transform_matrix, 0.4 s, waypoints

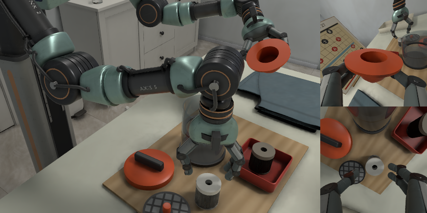R 587 -323 908, 1 4 -100, 96 27 2, 65, tips 0 -42 145, 12 41 146, -12 41 146. L 675 7 1025, 37 -85 -38, -87 -18 -45, 55, tips 0 36 145, 12 -36 146, -12 -36 146. Base. Camera 626 -768 1372, -26 78 -57, 95 31 0
right matrix: -0.266 0.964 0.007 0.587 0.964 0.265 0.037 -0.323 0.034 0.016 -0.999 0.908; gripper: 0.065; thumb: 0.000 -0.042 0.145; index: 0.012 0.041 0.146; middle: -0.012 0.041 0.146
left matrix: -0.310 -0.875 0.372 0.675 -0.497 -0.184 -0.848 0.007 0.810 -0.448 -0.377 1.025; gripper: 0.055; thumb: 0.000 0.036 0.145; index: 0.012 -0.036 0.146; middle: -0.012 -0.036 0.146
base: 0.000 0.000 0.000

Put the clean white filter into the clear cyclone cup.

right matrix: -0.341 0.940 -0.002 0.589 0.940 0.341 -0.004 -0.325 -0.003 -0.003 -1.000 0.873; gripper: 0.066; thumb: 0.000 -0.041 0.145; index: 0.012 0.041 0.147
left gripper: 0.040; thumb: 0.000 0.003 0.134; index: 0.012 -0.008 0.139; middle: -0.012 -0.009 0.139
